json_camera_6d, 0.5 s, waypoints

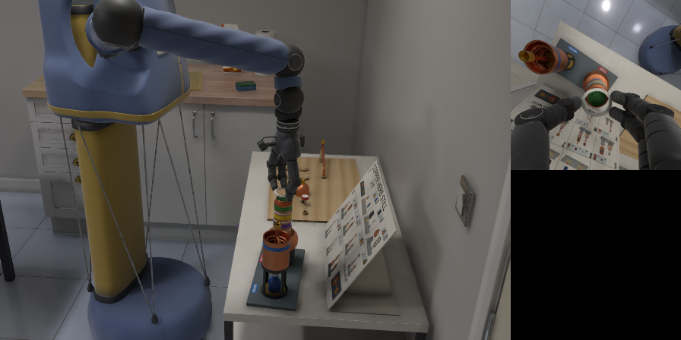R 81 51 1601, -3 90 44, -35 -42 84, 47, tips 0 -35 177, 15 34 178, -15 34 178. Base. Camera 994, 2 -90 -43
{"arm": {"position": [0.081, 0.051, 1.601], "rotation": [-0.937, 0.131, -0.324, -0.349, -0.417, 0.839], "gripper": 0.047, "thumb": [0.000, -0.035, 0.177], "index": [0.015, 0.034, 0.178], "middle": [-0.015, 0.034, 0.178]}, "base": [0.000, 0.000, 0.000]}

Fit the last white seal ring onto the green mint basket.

{"arm": {"position": [0.081, 0.056, 1.604], "rotation": [-0.937, 0.132, -0.324, -0.349, -0.414, 0.841], "gripper": 0.032, "thumb": [0.000, -0.032, 0.176], "index": [0.015, 0.032, 0.178], "middle": [-0.015, 0.032, 0.178]}, "base": [0.000, 0.000, 0.000]}
